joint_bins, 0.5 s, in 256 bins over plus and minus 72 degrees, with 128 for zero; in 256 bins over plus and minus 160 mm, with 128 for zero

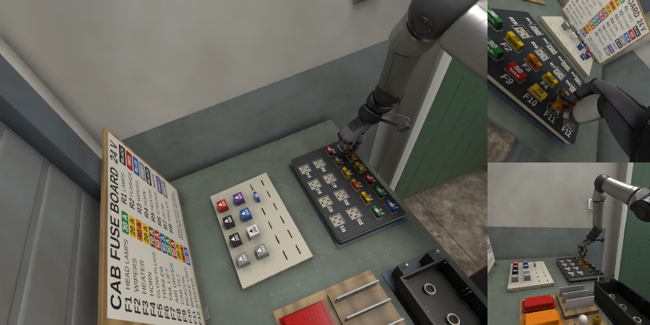R joints 147 51 -72 109 -90 53 24, 198 -505 65, 0 0 -100, 100 -5 0, 0, tips 13 30 105, 14 46 105, 6 38 53, -8 36 47. Torso joints 825. Base. Camera 563 -60 737, -7 -64 -77, -93 33 -19

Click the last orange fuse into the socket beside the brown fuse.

128 128 128 128 128 128 128 0 127 127 128 128 129 129 128 128 129 128 128 128 128 128 128 128
